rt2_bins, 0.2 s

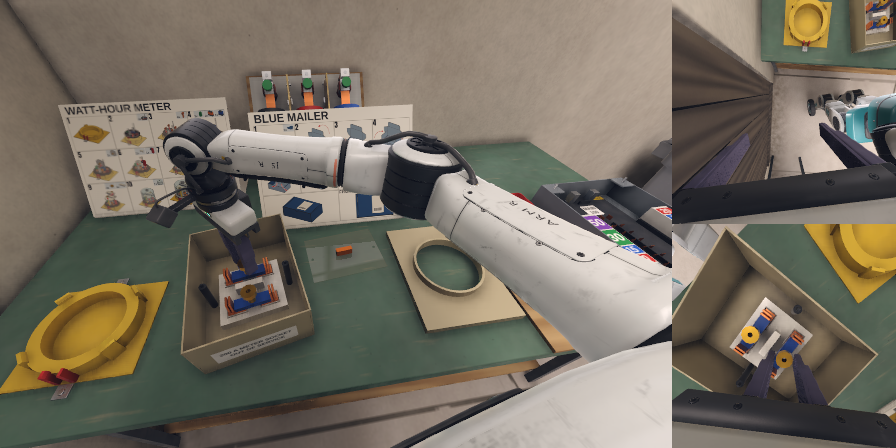R 514 42 72, 0 0 -100, 87 50 0, 34. L 139 506 413, 0 0 -100, 0 -100 0, 128. Base. Head -20 44. Camera 147 -28 492, 68 -25 -69, -34 -94 0

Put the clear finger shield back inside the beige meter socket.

0 127 125 144 128 128 149 188 128 128 128 128 128 128 0 128 128 128 128 128
